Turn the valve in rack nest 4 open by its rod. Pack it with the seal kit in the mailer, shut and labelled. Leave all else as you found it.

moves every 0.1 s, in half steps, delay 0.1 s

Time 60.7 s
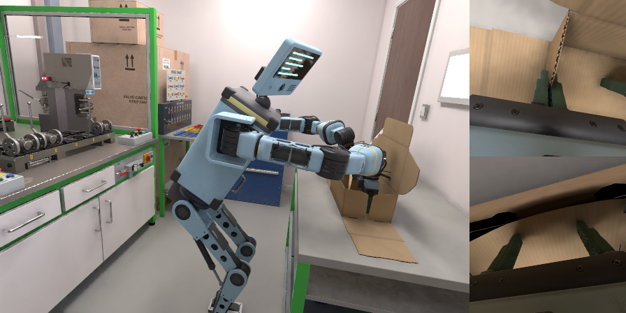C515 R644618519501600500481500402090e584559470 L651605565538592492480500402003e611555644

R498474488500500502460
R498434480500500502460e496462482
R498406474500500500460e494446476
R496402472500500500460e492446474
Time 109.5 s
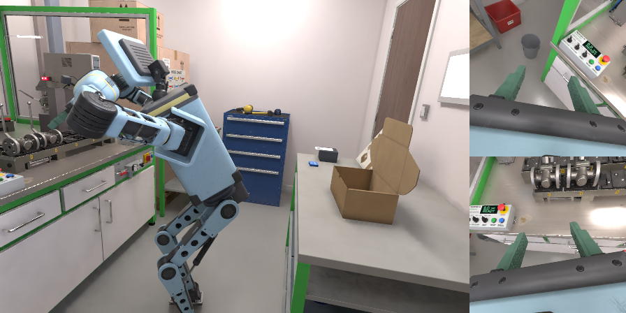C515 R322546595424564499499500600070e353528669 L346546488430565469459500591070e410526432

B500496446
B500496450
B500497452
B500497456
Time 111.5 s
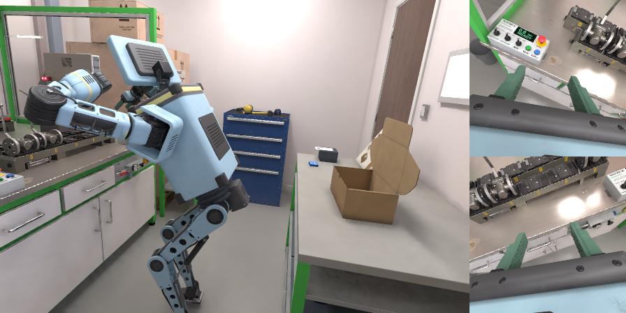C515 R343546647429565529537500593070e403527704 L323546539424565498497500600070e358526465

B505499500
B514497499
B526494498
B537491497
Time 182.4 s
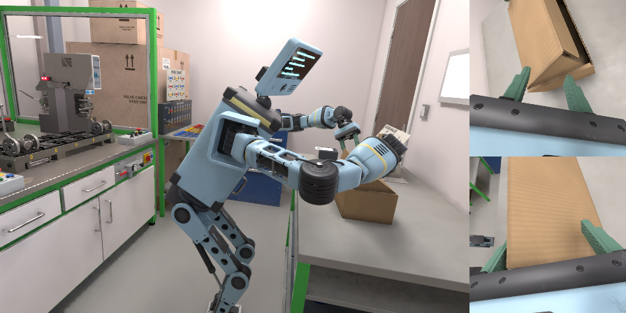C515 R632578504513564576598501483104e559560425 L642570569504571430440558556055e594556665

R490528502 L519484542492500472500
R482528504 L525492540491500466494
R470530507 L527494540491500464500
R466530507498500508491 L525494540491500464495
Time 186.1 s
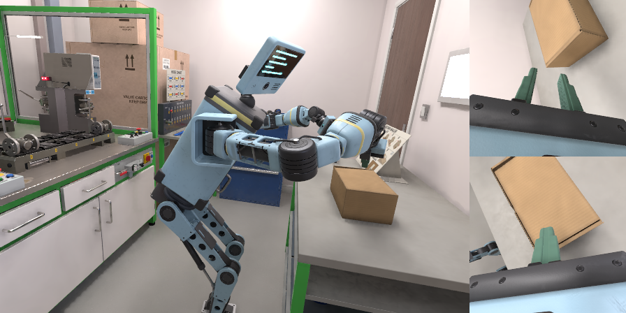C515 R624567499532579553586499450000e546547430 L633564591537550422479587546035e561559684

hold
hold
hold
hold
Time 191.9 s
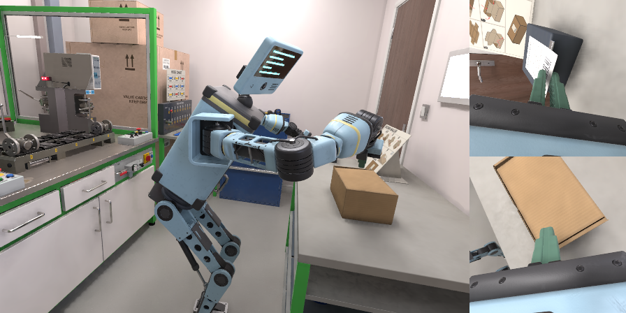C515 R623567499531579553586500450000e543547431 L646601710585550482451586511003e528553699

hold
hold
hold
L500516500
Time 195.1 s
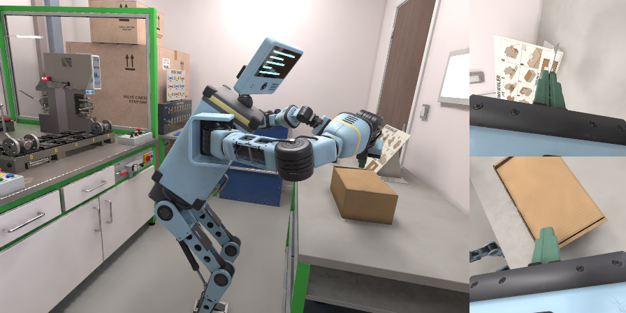C515 R623567499531579553586500450000e543547431 L643565616585550484451587509000e555559686

L500496396
L498496400
R502500500 L494498404
R508500502 L490500410e551500429
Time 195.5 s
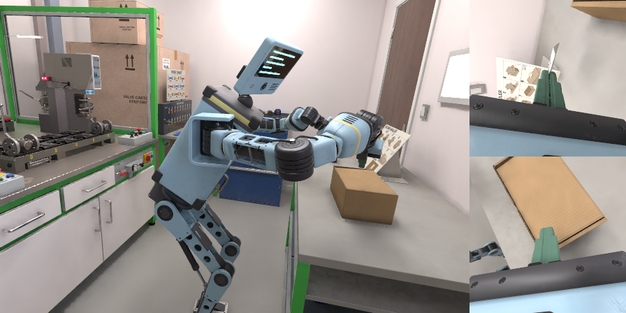C515 R623567499531579553586500450000e543547431 L643564594585550484451587509000e572563670

R516502508 L488502414
R526506512 L489502418
R538508513 L489504418
R544506513 L489504418
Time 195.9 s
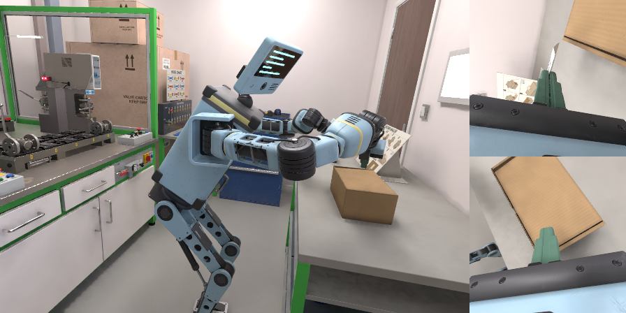C515 R626568500531579553586500450000e546547433 L641564575585550484451587509000e582563655

R544506515 L489504420
R544506517 L487502418
R544506515 L487502418
R542506515 L489502418e517486422
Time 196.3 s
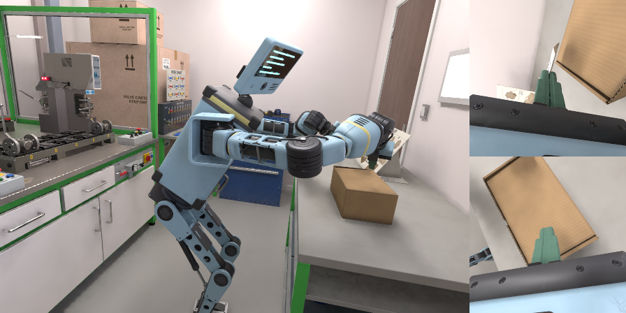C515 R636569504531579553587500450000e553547441 L639565557585550484451587509000e588564638

R542506515 L489504418e511490422
R544506515 L487502418500500500500e507492420
R544506515 L487502420
R536506511 L491502434
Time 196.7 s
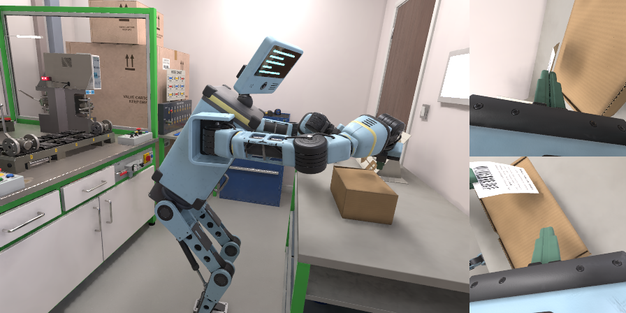C515 R645570507531579554587500450000e559547450 L636565539585550484451587509000e591562621

R526502510 L493502450
R516500506 L495500470
hold
L498500498
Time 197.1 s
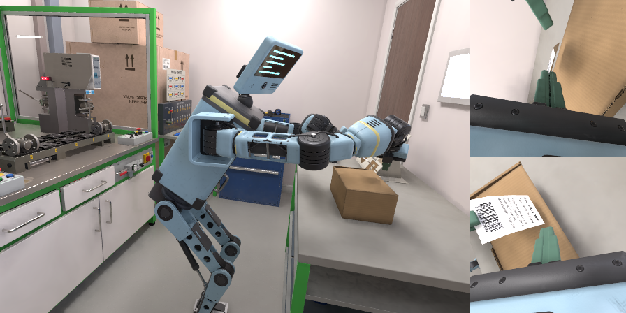C515 R651571509531579554587501450000e563547457 L635566528585550485451587509000e591561610

hold
hold
L502508500
R500502502 L502516500
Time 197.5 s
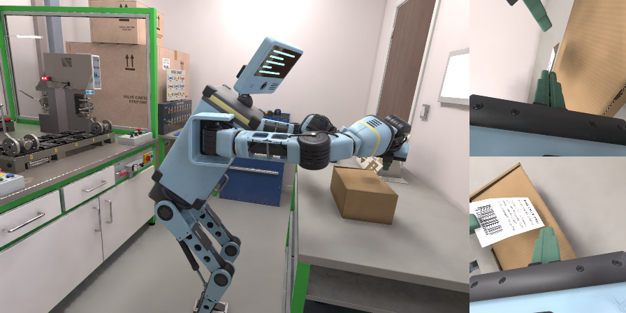C515 R651571509531579553586500450000e563546457 L634566528585550484451587509000e591561610

R500506510 L502526500
R502512520 L500532500
R503518530 L496536502
R503522536 L494536502
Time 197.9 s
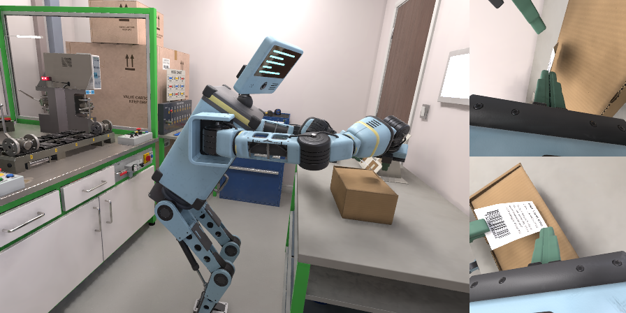C515 R652572511531579553586500450000e563547458 L635571528585550484451587509000e590564610

R503522540e508504516 L490536502
R501522542e508500516 L486534502
R501520540e506506516 L486532504
R503522538 L486532504
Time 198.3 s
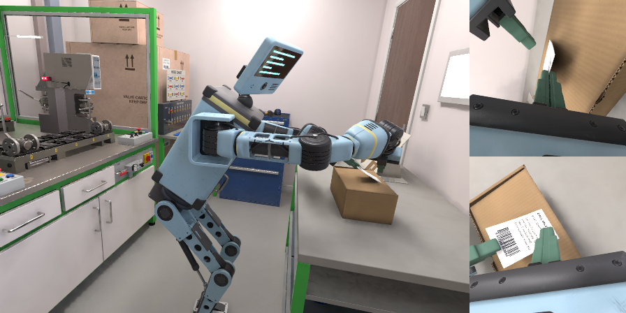C515 R652577520531579553586500450000e565548461 L632579528585550484451587509000e590569612

R503528532 L486532502
R500532520 L490528500
R498534510 L494518500
R498530504 L496510500
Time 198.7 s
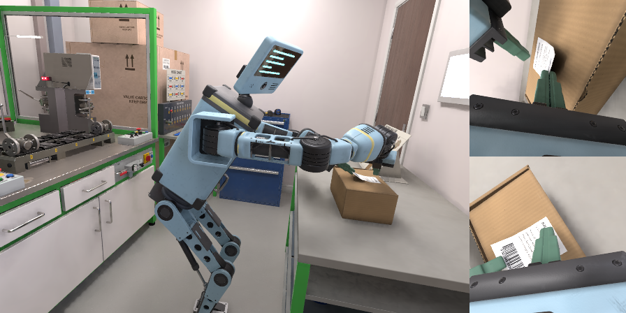C515 R652583527531579553586500450000e566551464 L630585529585550484451587509000e589573613

R500520500
R500512500
R500508500
hold
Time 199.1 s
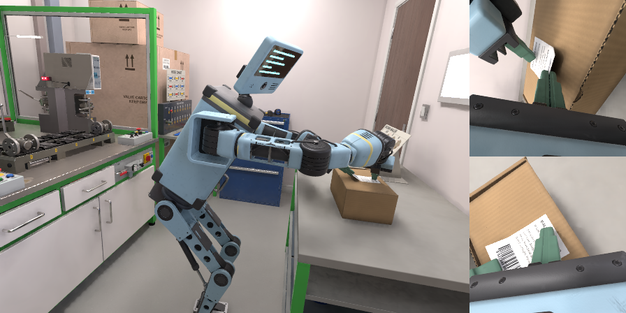C515 R652587527531578554586500450000e566554464 L630586529585550484451587509000e588574613

hold
R500506500
L498500500500500502514
L496498500
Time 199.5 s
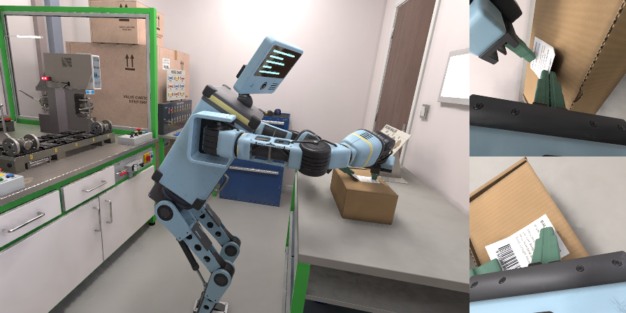C515 R652587527531578554586500450000e566554464 L630586529585550484451587509000e588574613

L492496500
R498506500 L476492504
R494506500 L464488509e502494504
R484506504 L464482519e504490512
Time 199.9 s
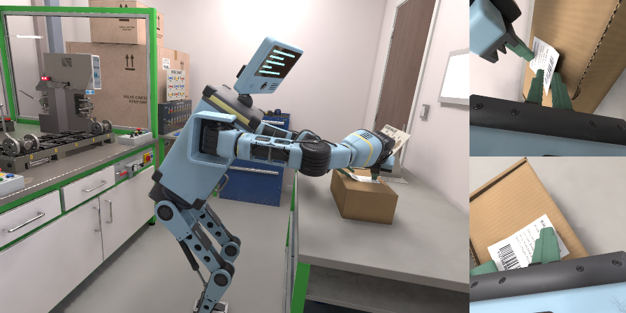C515 R652587527531578554586500449000e566554464 L627586529585550484451586509014e588574613

R470506507 L467474533
R460506509 L475466550
R454506511e485496466 L487462566500498500506
R454506511 L503464578
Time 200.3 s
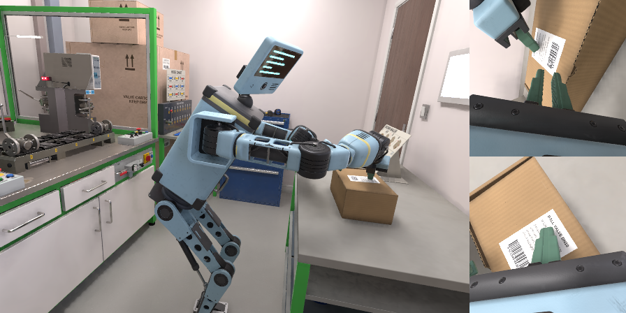C515 R647588528532578553586499449000e564555459 L620580536585550484451586509014e589572618

R454506509 L516468588500500500509
R452506509 L522472594
R452506509 L522474594500500500509e482482596
R454506509 L522474592e476478596
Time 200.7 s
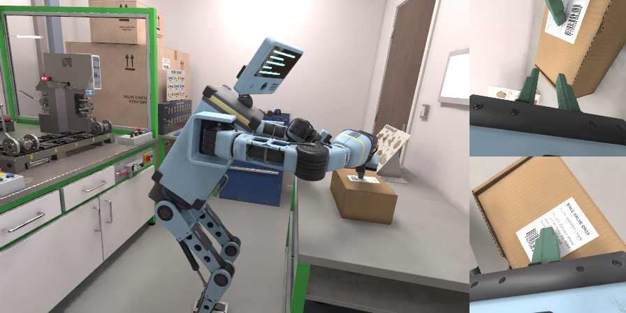C515 R638588529532578553586499449000e560554452 L622573554585550484451587509029e588569635

R458502507 L524472592500500500509
R464492503 L524474594
R472478494 L522474592500500500509
R484462484 L517474584
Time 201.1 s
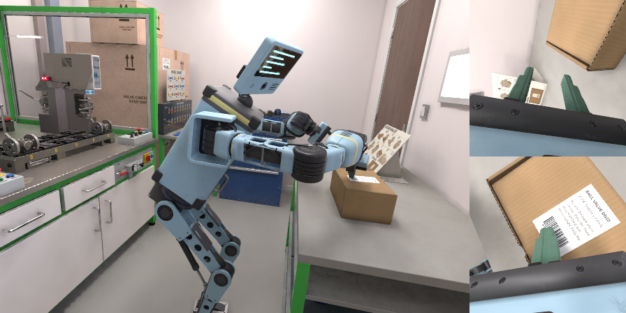C515 R629588531532579553586500449000e557554447 L627568575585550484451587509047e581565656

R490456472500500502510 L515480568500500500504
R487454450500500502507 L511488542
R481454430500500500512e465480457 L506496518
R477458418e457482451
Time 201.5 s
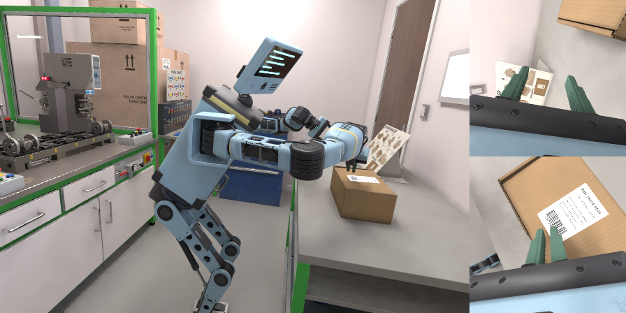C515 R626579524531579553586500449009e554550442 L630563589585550484451587509060e573563669

R476458414500498500522e455486453
R476458414e451488455
R476458412500500500514e455488461 L500500500
R476458412e453486463
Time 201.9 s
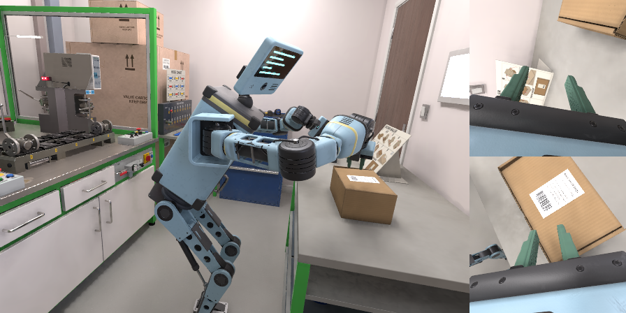C515 R621570506531579553586500450031e544547431 L630563589585550484451587509060e573563670

R477464416500500502515
R483468432
R487480454
R494488478
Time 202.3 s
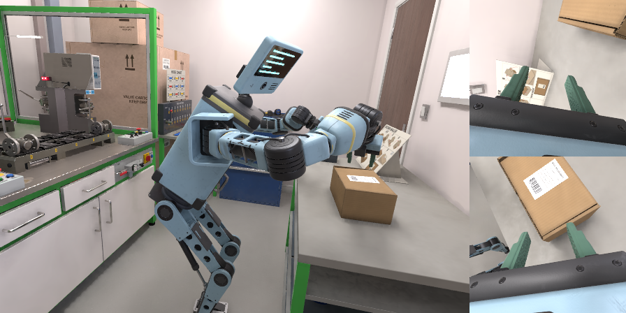C515 R616562488531579553586500450060e535545424 L630563589585550484451587509060e572563670

R500496492
hold
hold
hold
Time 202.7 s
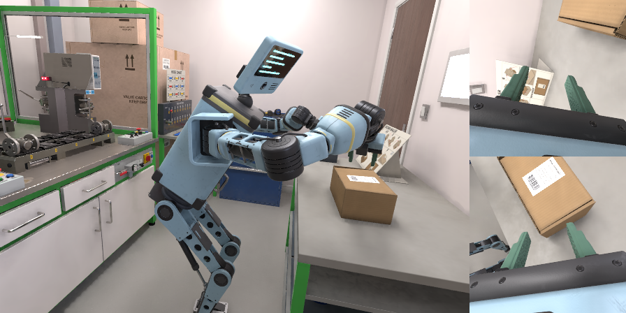C515 R615560485531579553586500450060e534545424 L630563589585550484451587509060e572563670

hold
hold
hold
hold
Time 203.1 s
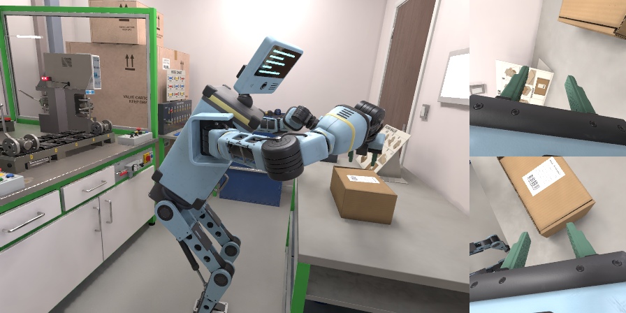C515 R615560485531579553586500450060e534545424 L630563589585550484451587509060e572563669

hold
hold
hold
hold
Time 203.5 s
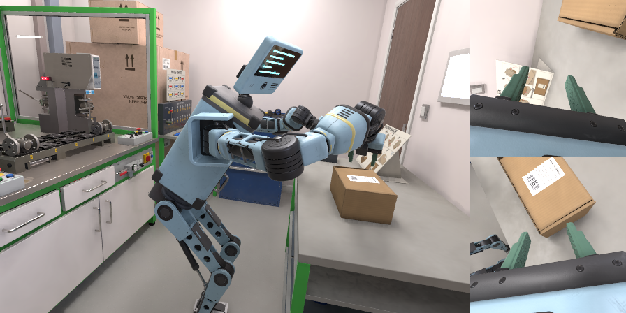C515 R615560485531579553586500450060e534545424 L630563589585550484451587509060e572563669

done
